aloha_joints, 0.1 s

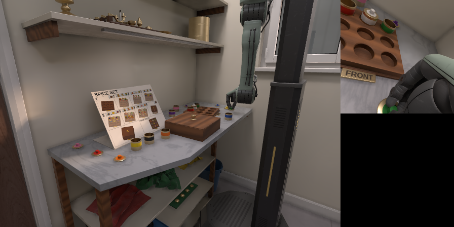R joints 77 -5 113 32 -88 -57, 279 -346 64, 0 0 -100, 96 -27 0, 5, tips 20 42 150, 32 67 150, 8 65 150, -13 48 73. Torso joints 740. Base. Camera -236 1053 402, 61 -74 -27, -77 -63 0
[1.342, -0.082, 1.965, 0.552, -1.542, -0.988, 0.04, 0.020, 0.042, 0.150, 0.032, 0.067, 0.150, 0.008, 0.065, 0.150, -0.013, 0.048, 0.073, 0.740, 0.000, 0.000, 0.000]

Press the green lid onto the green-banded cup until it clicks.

[1.219, -0.064, 2.021, 0.495, -1.533, -0.827, 0.00, 0.020, 0.057, 0.145, 0.030, 0.060, 0.148, 0.007, 0.059, 0.148, -0.013, 0.049, 0.070, 0.740, 0.000, 0.000, 0.000]
